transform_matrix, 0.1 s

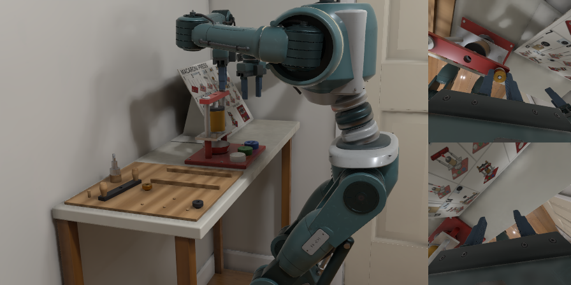R 348 -370 152, 0 0 -100, -48 -88 0, 59. L 378 -142 221, 0 0 -100, 22 -98 0, 25. Base. Camera -170 1353 455, 35 -90 -26, -93 -36 -3
right matrix: 0.877 -0.480 0.004 0.348 -0.480 -0.877 -0.001 -0.370 0.004 -0.002 -1.000 0.152; gripper: 0.059
left matrix: 0.976 0.216 -0.004 0.378 0.216 -0.976 0.000 -0.142 -0.003 -0.001 -1.000 0.221; gripper: 0.025
base: 0.000 0.000 0.000

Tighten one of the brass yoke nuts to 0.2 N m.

right matrix: 0.877 -0.480 0.004 0.348 -0.480 -0.877 -0.001 -0.370 0.004 -0.001 -1.000 0.152
left matrix: 0.966 -0.259 -0.003 0.378 -0.259 -0.966 0.002 -0.143 -0.003 -0.001 -1.000 0.221; gripper: 0.015
